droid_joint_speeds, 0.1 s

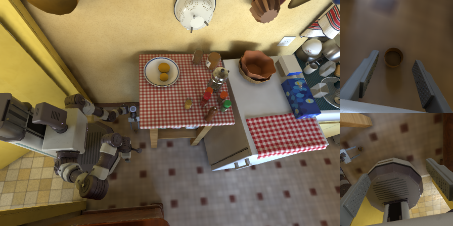R joints 135 27 -103 112 -84 40 173, 424 -138 644, 0 0 -100, 0 -100 0, 104. L joints 23 -1 73 45 -49 -92 -100, 407 222 50, 5 -69 -72, -100 -6 0, 61. Torso joints 198. Camera 583 -387 1856, 9 39 -92, 99 -7 7

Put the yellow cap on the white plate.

[0.00, 0.00, 0.00, 0.00, 0.00, 0.00, 0.00, 0.00, -0.05, 0.16, -0.42, -0.50, 0.38, 0.52, -0.18, 0.46, 0.000]
